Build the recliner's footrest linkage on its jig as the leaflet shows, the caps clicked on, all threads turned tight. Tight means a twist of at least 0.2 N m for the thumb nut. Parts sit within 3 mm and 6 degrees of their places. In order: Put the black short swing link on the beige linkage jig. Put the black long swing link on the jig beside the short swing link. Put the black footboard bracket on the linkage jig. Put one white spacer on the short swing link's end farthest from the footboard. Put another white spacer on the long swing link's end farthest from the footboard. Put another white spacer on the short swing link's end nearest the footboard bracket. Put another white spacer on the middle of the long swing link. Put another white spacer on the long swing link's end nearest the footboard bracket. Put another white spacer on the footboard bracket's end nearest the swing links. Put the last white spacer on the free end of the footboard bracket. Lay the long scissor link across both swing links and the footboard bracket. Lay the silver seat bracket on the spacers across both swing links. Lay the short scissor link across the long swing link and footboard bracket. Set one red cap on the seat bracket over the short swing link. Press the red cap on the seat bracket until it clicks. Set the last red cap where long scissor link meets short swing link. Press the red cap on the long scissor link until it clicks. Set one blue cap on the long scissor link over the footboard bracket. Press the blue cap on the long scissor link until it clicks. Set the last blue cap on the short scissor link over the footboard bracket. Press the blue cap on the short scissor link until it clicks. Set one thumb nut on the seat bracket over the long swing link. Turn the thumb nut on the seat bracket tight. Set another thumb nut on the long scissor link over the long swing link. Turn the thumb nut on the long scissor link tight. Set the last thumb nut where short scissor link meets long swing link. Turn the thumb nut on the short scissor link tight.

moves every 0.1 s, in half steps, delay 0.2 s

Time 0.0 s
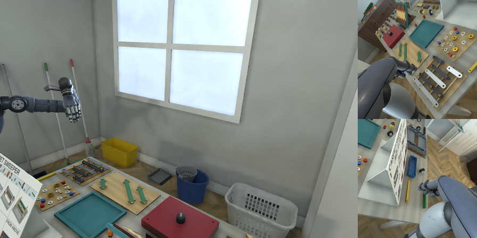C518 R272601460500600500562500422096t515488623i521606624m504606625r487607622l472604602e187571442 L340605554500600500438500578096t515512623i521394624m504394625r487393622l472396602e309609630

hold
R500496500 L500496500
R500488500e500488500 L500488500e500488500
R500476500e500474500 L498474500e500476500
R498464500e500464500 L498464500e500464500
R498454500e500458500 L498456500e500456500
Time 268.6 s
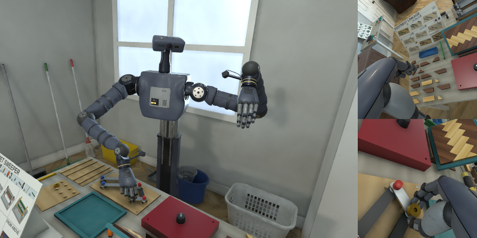C518 R451669462500600500547500412019t515531624i524567625m506564625r490540563l479539557e376597528 L564562451500600500527500596096t515512623i521394624m504394625r487393622l472396602e609567520

R502498504500536500500t504526490i498486496m500485494l501501498
R500498502500536500500t506529488i498485495m499483492r500500497l500500498
R500498502500536500500t508532486i498484495m499480491l500500498
R502500504500538500500t510532485r500501497l500500498
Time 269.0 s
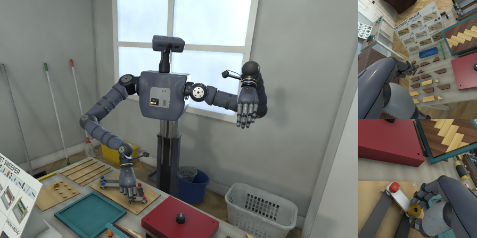C518 R451669463500600500525500403017t511532623i524564625m507565626r490540560l479540554e379603531 L564562451500600500527500596096t515512623i521394624m504394625r487393622l472396602e609567520

R502498502500538500500i496484494m500483491l500501498e526520498
R502498502502536500500
R502500500502536500500t511530486m499482491r499501499l500501499
R502500500500538502500
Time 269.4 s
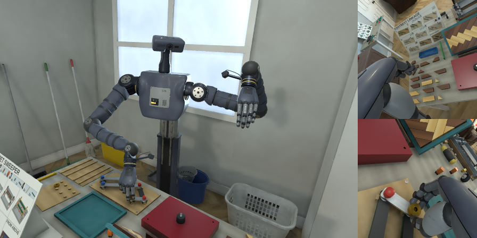C518 R451669463501600500498500400015t511534623i525564625m506565625r490541557l479541552e384607531 L564562451500600500527500596096t515512623i521394624m504394625r487393622l472396602e609567520

R502500502500538502500
R500500500500534500500t512530486m501480490r500501499l500501499
R498500500500522500500
R496498502t515530486m501478490r500502499
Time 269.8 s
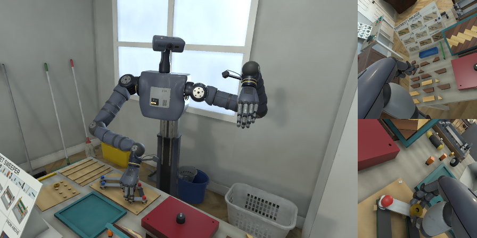C518 R452669463501600500472500404015t509535622i525563624m504566626r490542557l478541551e391612531 L565562451500600500527500596096t515512623i521394624m504394625r487393622l472396602e609567520

hold
Rt517530486m499477489
R498500502500504500500
R498500502500514500500
R500500502502524500500
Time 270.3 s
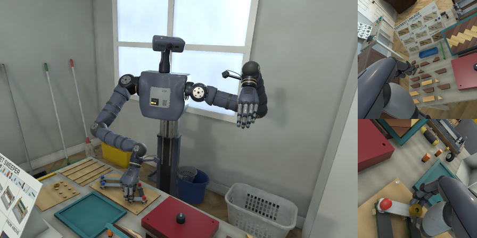C518 R452669463500600499467500406016t510534623i525564625m508565625r490543556l478542551e392612531 L564562451500600500527500596096t515512623i521394624m504394625r487393622l472396602e609567520

R504500500502528500500t515531485i496483494m497481491e528506490
R504500500500526500500
R506500500500516500500
Rt515531485i497480493m501490496
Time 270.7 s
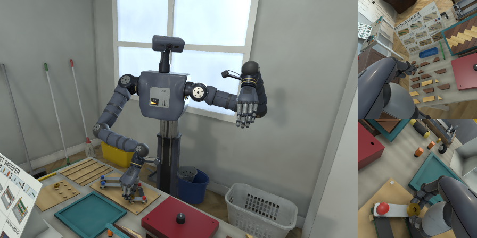C518 R451669463500600500450500413012t512534623i524566625m504557623r490543556l478542551e396614530 L564562451500600500528500596096t515512623i521394624m504394625r487393622l472396602e609567520

R506500498500502500500
hold
Rt512524490i497484495m500493496
Rt504508498i498495499m500497499
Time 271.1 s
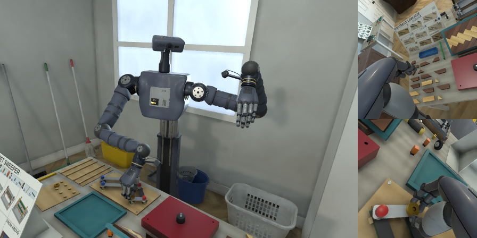C518 R451669463500600500449500414013t513534623i525566625m505558623r490543556l478542551e397614530 L564562451500600500528500596096t515512623i521394624m504394625r487393622l472396602e609567520

Rt500499500i500501500m500501500
Rt500498500i500502500m500502500
Rt501497500i500503500m500503500
Rt501496500i500504500m500504500
Rt503491501i499506500m500509501r500498504l500498503
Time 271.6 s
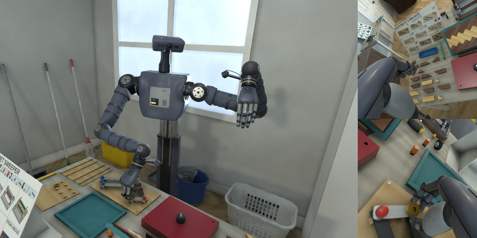C518 R451669463500600500449500414018t511531623i525569625m505560623r490543556l478542551e397614530 L564562451500600500527500596096t515512623i521394624m504394625r487393622l472396602e609567520

Rt503492501i499503500m501511501r500499503
Rt502495501i499499500m502510501r500498507l501498506
Rm502504501r500499504l501500504
R498496502t501501500i500497500m501498501r500499506l501499505
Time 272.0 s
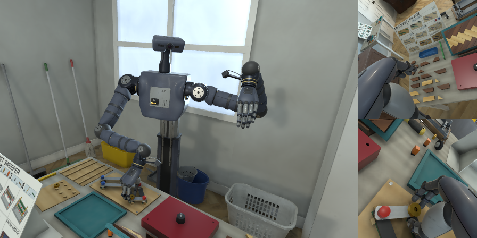C518 R452669463500600500449500414034t514523624i524573625m505571625r490542559l478540553e397614530 L564562451500600500527500596096t515512623i521394624m504394625r487393622l472396602e609567520

R494486502t501506500m500498500
R484476502t501501500i500499500m500497500
R458474510500502500500
R430480517500504500500m500499500
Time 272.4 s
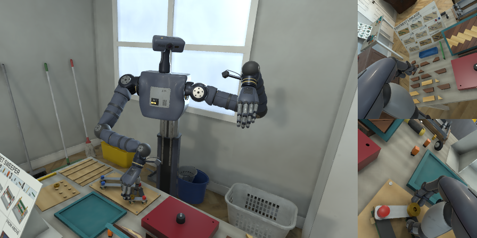C518 R451667463500600500449500414030t515526624i524570625m506571625r490541565l479539559e396614530 L564562451500600500527500596096t515512623i521394624m504394625r487393622l472396602e609567520

R408490521500506500500t500499500e426484535
R396496523500508500500e422478543
R394498523500508500500e424476551
R394500525502506500500e428474553
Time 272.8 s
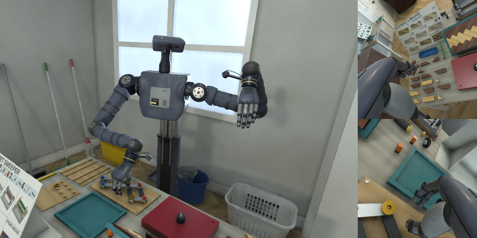C518 R432663467500600500445500416031t515524624i524570625m506570625r490541566l479539559e381610538 L564562451500600500527500596096t515512623i521394624m504394625r487393622l472396602e609567520

R394500525502506500500e432470555
R394498523500506500500e438468558
R394500523500506500500e442464558
R394500525500508500500e448462556
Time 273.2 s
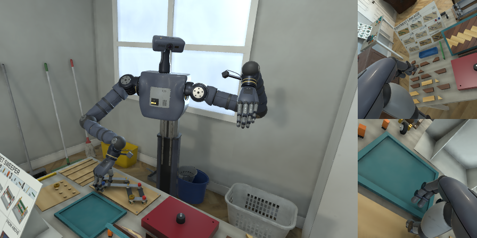C518 R408663473500600500442500419031t515524624i524570625m506570625r490541566l479539559e366604550 L564562451500600500527500596096t515512623i521394624m504394625r487393622l472396602e609567520

R394498525500508500500e452460556
R394498523500506500500e458458554
R394500523500506500500e464458552
R394500525500508500500e468458548
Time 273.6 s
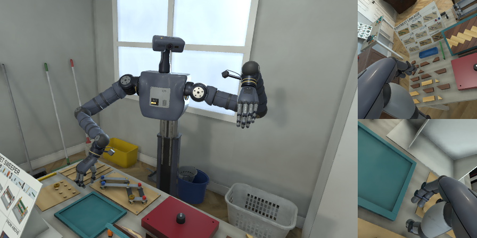C518 R388663477500600500438500422031t515524624i524570625m506570625r490541566l479539559e355595562 L564562451500600500527500596096t515512623i521394624m504394625r487393622l472396602e609567520

R392500525500508500500e472458546
R394500523500506500500e478460540
R404508521500506500500
R418516519500506500500
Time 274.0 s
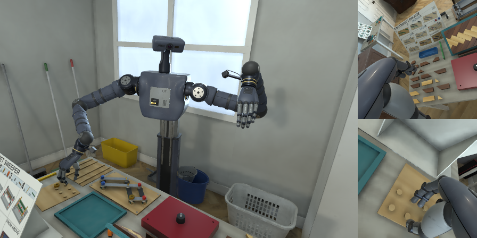C518 R361663483500600500433501425031t515524624i524570625m506570625r490541566l479539559e349586572 L564562451500600500527500596096t515512623i521394624m504394625r487393622l472396602e609567520

R444522514
R472524506
R490518502
hold
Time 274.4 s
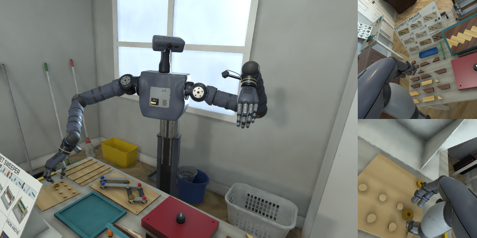C518 R349667486501600500432501427031t515524624i524570625m506570625r490541566l479539559e348584575 L564562451500600500527500596096t515512623i521394624m504394625r487393622l472396602e609567520

R502500500498502500500
hold
hold
hold
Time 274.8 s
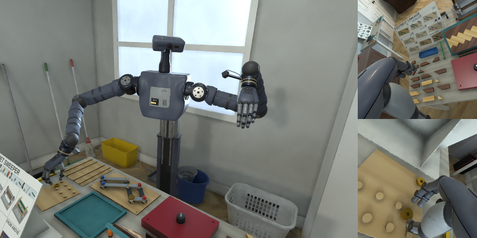C518 R348668486501600500431500428031t515524624i524570625m506570625r490541566l479539559e348585575 L564562451500600500527500596096t515512623i521394624m504394625r487393622l472396602e609567520

hold
hold
R500498498
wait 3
R502514502502500502500
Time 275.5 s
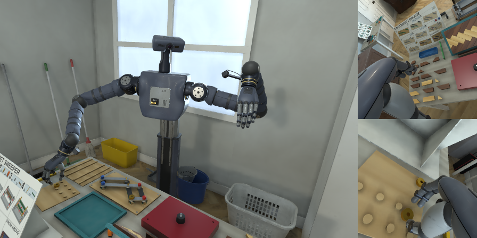C518 R348668486501600500431500428031t515524624i524570625m506570625r490541566l479539559e348585575 L564562451500600500527500596096t515512623i521394624m504394625r487393622l472396602e609567520

R504528502
R502532502
R500526502
R500514502
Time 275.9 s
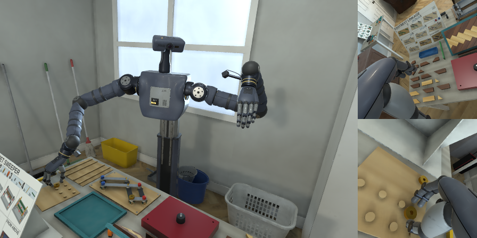C518 R349673486500600501431500428031t515524624i524570625m506570625r490541566l479539559e349587574 L564562451500600500527500596096t515512623i521394624m504394625r487393622l472396602e609567520

hold
hold
Rt500504500i500496500m500496500
Rt500505500i500495500m500495500
Ri500495500m500495500
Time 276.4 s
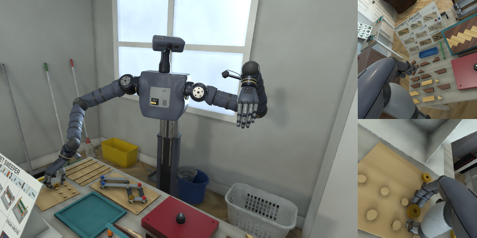C518 R349674486500600501431500428031t515524624i524570625m506570625r490541566l479539559e350588574 L564562451500600500527500596096t515512623i521394624m504394625r487393622l472396602e609567520

Rt500504500i500494500m500495500
Rt500499500i500494500m500495500
Rt500502499i499498499m500499499
Rt500508498i499498499m500498499r500500499l500500499
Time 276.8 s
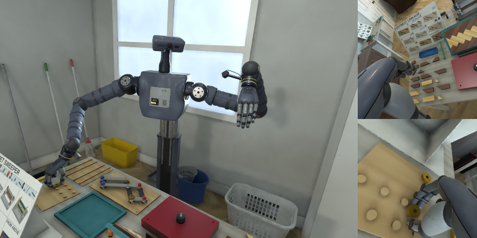C518 R349674486500600501431500428021t515528625i524564626m507564626r490541566l479539559e350588574 L564562451500600500527500596096t515512623i521394624m504394625r487393622l472396602e609567520

Rt501515496i499497498m500497498r500500497l500500497
Rt501514496i499494498m499495498l501500497
Ri499493498m499494498r500500497
Rt501510498i499493498m500495498r500500497l501501497
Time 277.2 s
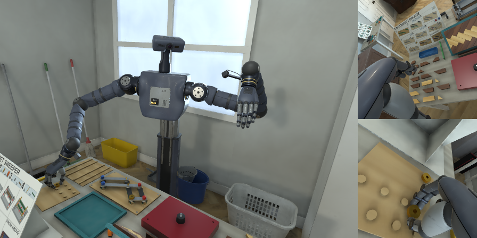C518 R349674486500600501431500428019t515529624i524564625m507564625r490541564l479539557e350588574 L564562451500600500527500596096t515512623i521394624m504394625r487393622l472396602e609567520

Rt501507499i499494499m500496499
Rr500500497l500500498
R500498500t501509498r500501497l500500498
R500486500i500495499
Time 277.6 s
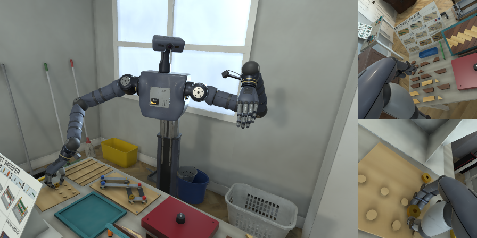C518 R349674486500600501431500428020t515529624i524564626m506563625r490540560l479540554e350588574 L564562451500600500527500596096t515512623i521394624m504394625r487393622l472396602e609567520

R502472500500498500500
R512458500500494500500r500501498l500501499
R528452500500488500500
R550462500500478500500
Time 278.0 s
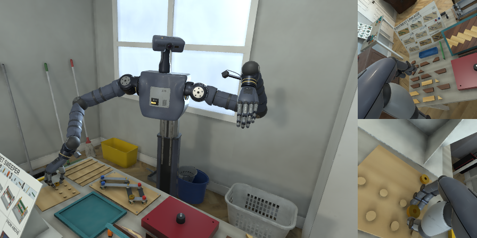C518 R349670486500600501432500427019t515529624i524564626m506563625r490541558l479540553e348585575 L564562451500600500527500596096t515512623i521394624m504394625r487393622l472396602e609567520

R568478503500470500500i499495498r499501499l500501499e494486502
R576490503500466500500
R578496501500464500500
R582500501502464498500
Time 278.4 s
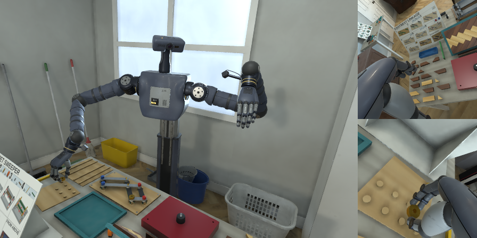C518 R361663486499600500446500416019t515529624i524563626m506563625r490542556l478541551e347582576 L564562451500600500527500596096t515512623i521394624m504394625r487393622l472396602e609567520

R580500503500464498500
R578500501500464500500
R580500501500466500500
R580500501500466498500
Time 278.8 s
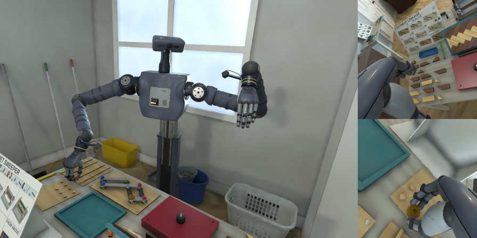C518 R381663487499600500474500403019t515529624i524564625m506563625r490543556l478541551e348585575 L564562451500600500527500596096t515512623i521394624m504394625r487393622l472396602e609567520

R578500503500464498500
R578500503500464500500e506508474
R578500503500466500500
R580500501500464498500
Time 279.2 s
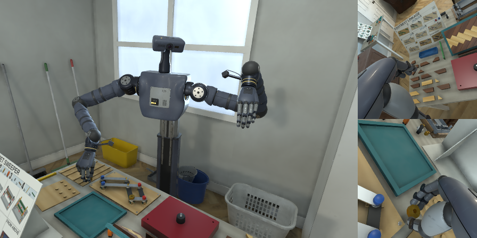C518 R396663487500600500498500400019t515529624i524564625m506563625r490543556l478541551e350588570 L564562451500600500527500596096t515512623i521394624m504394625r487393622l472396602e609567520

R580500501500464498500
R578500501500466500500
R578500503500466500500
R580500503502464500500
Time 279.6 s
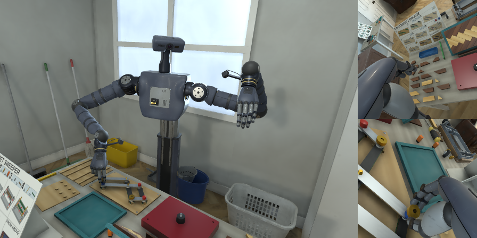C518 R416663487499600500527500404019t515529624i524564625m506563625r490543556l478541551e353591563 L564562451500600500527500596096t515512623i521394624m504394625r487393622l472396602e609567520

R578500501500464500500
R576500501500466498500e522508450
R572502501500470498500e522506452
R554506500500480500500
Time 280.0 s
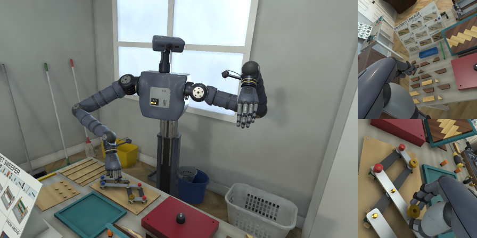C518 R433664488499600500552501415019t515529624i524564625m506563625r490543556l478541551e357594553 L564562451500600500527500596096t515512623i521394624m504394625r487393622l472396602e609567520

R534510502500488500500 L500500500
R516506502
hold
R500500500
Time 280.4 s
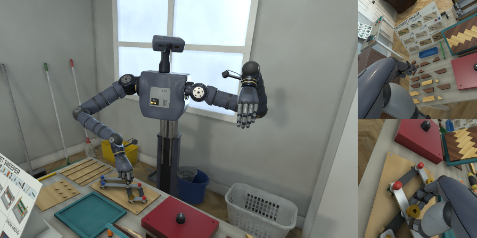C518 R442665488499600500561501421019t515529624i524564625m506563625r490543556l478541551e361596548 L564562451500600500527500596096t515512623i521394624m504394625r487393622l472396602e609567520

hold
hold
R500502498500500498500
R498504496
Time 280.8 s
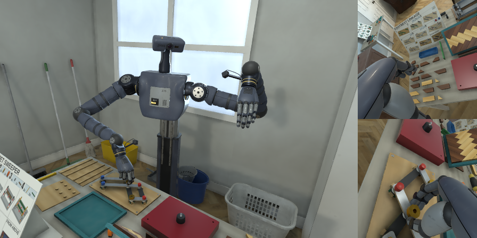C518 R442665488499600500561501421019t515529624i524564625m506563625r490543556l478541551e361596548 L564562451500600500527500596096t515512623i521394624m504394625r487393622l472396602e609567520

R498508496
R500508498
R500508500
R500506500500508500500
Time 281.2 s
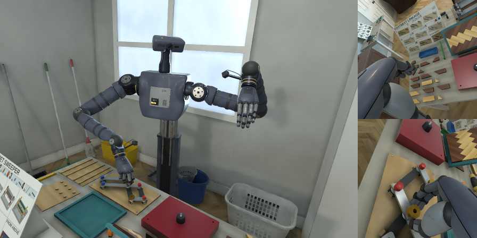C518 R441667487500600500561500421019t515529624i524563625m506562625r490543556l478541551e361597548 L564562451500600500527500596096t515512623i521394624m504394625r487393622l472396602e609567520

R500504502500546500500t500510497
R500504502500586500500t500512497
R500504500500606500500t501513496i499495498m500496498e566586530
R500504500500612502500t502513497i498494499m500495498
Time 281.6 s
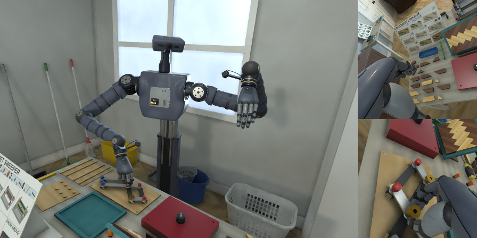C518 R442667487501600500532500405019t514529624i524563625m506563625r490543556l478541551e366606553 L564562451500600500527500596096t515512623i521394624m504394625r487393622l472396602e609567520

R500502498500612502500e598578501
R500502500500604502500t503513497
R500502500500566502500
hold
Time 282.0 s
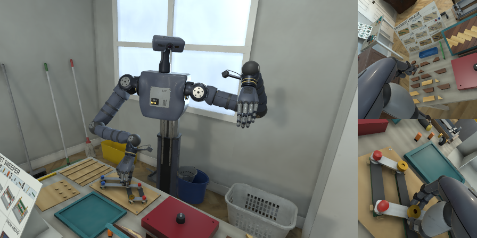C518 R442667487501600500454501411019t513528624i523563625m506562625r490543556l478541551e385622555 L564562451500600500527500596096t515512623i521394624m504394625r487393622l472396602e609567520

R498502500500506502500
hold
R498502500500500500500
hold
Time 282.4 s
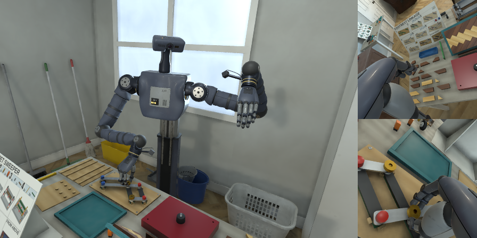C518 R442667488500600500444500417019t514529624i523563626m506562625r490543556l478541551e389624555 L564562451500600500527500596096t515512623i521394624m504394625r487393622l472396602e609567520

hold
Rt502510498i500496499m500497499
Rt501504499i500498499m500499499
Rt500499500i500501500m500501500
Rt500498500i499502500m500502500
Rt500497500i499504500m500503500
R500502500t500496500i500504500m500505500
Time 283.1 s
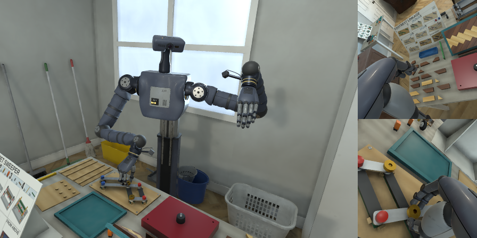C518 R441667488500600500445500417022t514527624i523564626m506564625r490543556l478541551e388624555 L564562451500600500527500596096t515512623i521394624m504394625r487393622l472396602e609567520

Ri500505500m500505500r500500503l500500503
Rt501499500i501503500r500499504l500499503
R502500502r500498507l501498506
R508498510l501499503
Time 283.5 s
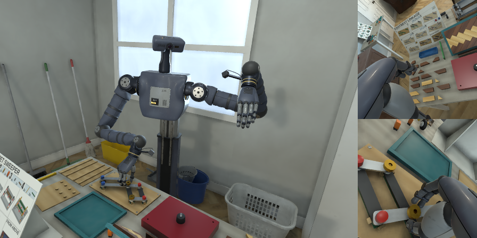C518 R441668488500600500445500417031t514523624i523570626m506569625r490542559l478541553e388624555 L564562451500600500527500596096t515512623i521394624m504394625r487393622l472396602e609567520

R512498522r500501503l500500503
R490498536r500500502l500500502e480498518
R464500538r500500502e460488528
R456502500i498493499e466484510
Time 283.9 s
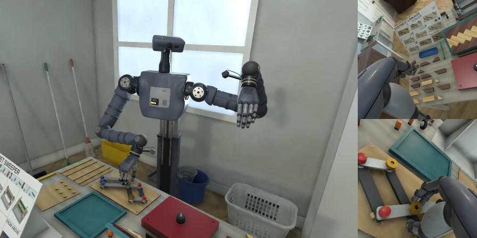C518 R442667491500600499445500417035t515524624i525576626m506572625r490541564l478540558e387624557 L565562451500600500527500596096t515512623i521394624m504394625r487393622l472396602e609567520

R466500456i498491499r500499501l501500501
R498500448i500498499
R532500462
R544500466i500502500l500499501
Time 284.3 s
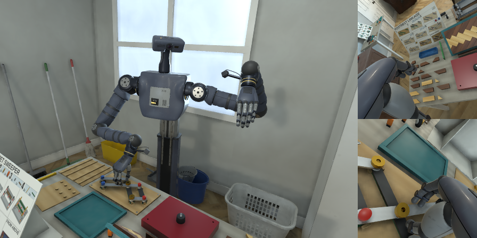C518 R436668487501600500445500417030t514524624i523568625m506570625r490540566l479540559e384622555 L564562451500600500527500596096t515512623i521394624m504394625r487393622l472396602e609567520

R546498468t508503500
R552498496t512510500
R550500532t506509499e530512500
R510500546t501502500e494504520
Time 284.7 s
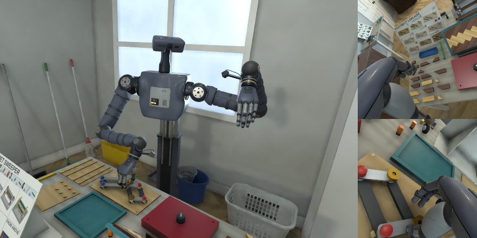C518 R448668484500600500445500417031t516524624i523570625m506570625r490540566l478539560e393624550 L565562451500600500527500596096t515512623i521394624m504394625r487393622l472396602e609567520

R462500544t498499500e458494536
R440502544e444488544
R440504544e446484544
R450502504i499494499m499493498 L496498502
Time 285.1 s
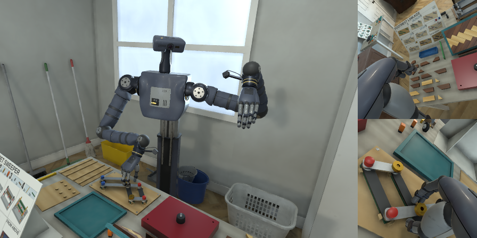C518 R442667491500600499445499416036t516524624i525575626m507575626r490540566l478539560e387624556 L565562451500600500527500596096t515512623i521394624m504394625r487393622l472396602e609567520

R466500458i499491499m500499500
R502500448i500498500 L504500500
R534500462
R542500466
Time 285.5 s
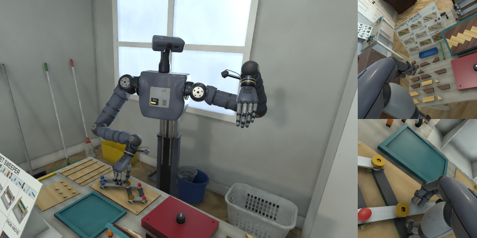C518 R437668486500600500445500417032t511522624i524569625m506570625r490540566l478539560e384622556 L564562451500600500527500596096t515512623i521394624m504394625r487393622l472396602e609567520

R544498468t508504500i500501500e538506462
R550498496t511510500
R550500530t506509499
R512502546t500502500
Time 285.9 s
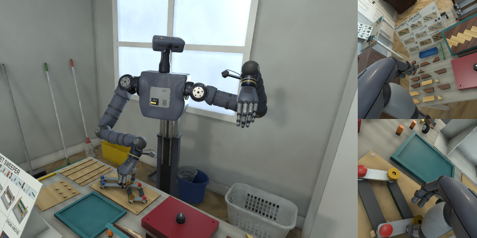C518 R446667483500600500445500417032t515523624i524570625m506570625r490540566l478539560e392624549 L564562451500600500527500596096t515512623i521394624m504394625r487393622l472396602e609567520

R464500544t498499500
R440500544
R438504544m498492498e444482540
R450504504i499494499m499492498e460482510
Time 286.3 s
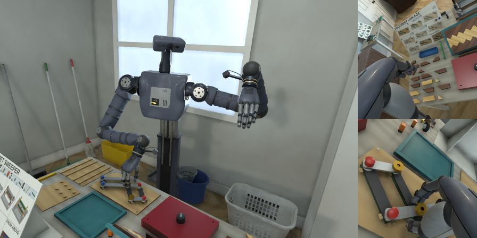C518 R441667492500600499445500417036t515524624i525577626m506572626r490540566l478539560e388624556 L565562451500600500527500596096t515512623i521394624m504394625r487393622l472396602e609567520

R466500458i499492499m500498500e484486482 L500500502
R500498448i500498500m500501500e514496468
R534500462e536506466
R544500466i500501500m500501500e542510464
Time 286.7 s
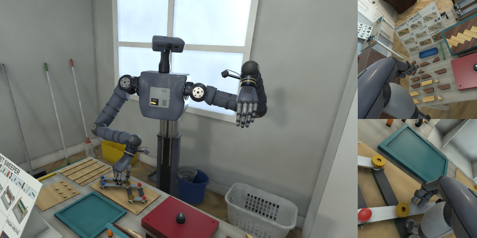C518 R437668486500600500445500417032t511523624i524569625m506569625r490540566l478539560e384621555 L564562451500600500527500596096t515512623i521394624m504394625r487393622l472396602e609567520

R544498468t508503500
R550498496t511510500
R550502530
R510502546t500502500
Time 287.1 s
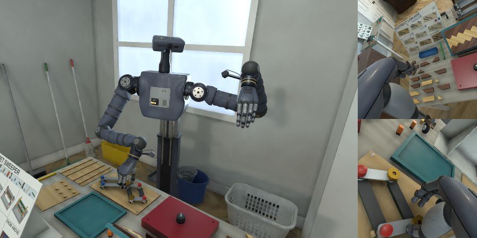C518 R446668483500600500445500417032t515522624i524570625m506570625r490540566l478539560e392624549 L564562451500600500527500596096t515512623i521394624m504394625r487393622l472396602e609567520

R462498544
R440500544t498499500e442484540
R440504544m498492498e444482538
R450504504m499493498e464484514
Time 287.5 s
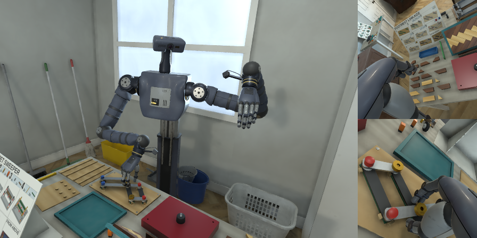C518 R441668492500600499445499417035t515524624i526577626m506572626r490540566l478539560e387623556 L564562450500600500527500596096t515512623i521394624m504394625r487393622l472396602e609567520

R464500460i498492499m500498500e484486486
R480498458i499498500m500500501 L504500500
R494500482
Rm500501500
